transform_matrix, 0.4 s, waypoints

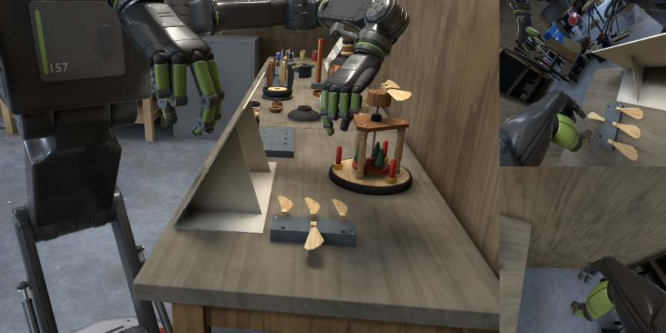R 523 5 320, 0 0 -100, 97 23 0, 45, tips 15 17 124, 24 77 126, 6 77 125, -10 40 66, -22 40 59. L 430 375 229, 1 -1 -100, -11 99 -1, 14, tips 15 -27 124, 15 -67 125, 6 -44 74, -10 -40 66, -22 -38 59. Base. Camera 1004 -238 464, -76 54 -36, 57 82 1
right matrix: -0.226 0.974 0.004 0.523 0.974 0.226 0.005 0.005 0.004 0.005 -1.000 0.320; gripper: 0.045; thumb: 0.015 0.017 0.124; index: 0.024 0.077 0.126; middle: 0.006 0.077 0.125; ring: -0.010 0.040 0.066; little: -0.022 0.040 0.059
left matrix: -0.993 -0.114 0.009 0.430 -0.114 0.993 -0.008 0.375 -0.008 -0.009 -1.000 0.229; gripper: 0.014; thumb: 0.015 -0.027 0.124; index: 0.015 -0.067 0.125; middle: 0.006 -0.044 0.074; ring: -0.010 -0.040 0.066; little: -0.022 -0.038 0.059
base: 0.000 0.000 0.000

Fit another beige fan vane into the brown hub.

right middle: 0.006 0.076 0.125; ring: -0.010 0.041 0.066; little: -0.021 0.040 0.059
left matrix: -0.931 0.366 0.006 0.461 0.366 0.931 -0.010 0.303 -0.010 -0.007 -1.000 0.169; middle: 0.006 -0.043 0.074; little: -0.021 -0.038 0.059
base: 0.000 0.000 -0.001
